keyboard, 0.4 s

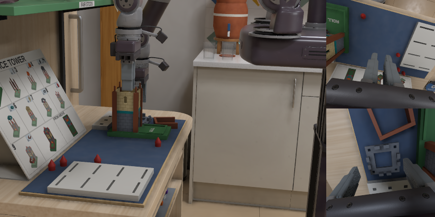R -72 391 1621, 1 100 1, -13 1 -99, 94. L -88 262 1281, 0 100 1, -13 1 -99, 16. Base. Camera 467, 1 25 97, 100 -2 0

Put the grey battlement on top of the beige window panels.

R> a4 f15 s5 e2 L> d3 r4 s63
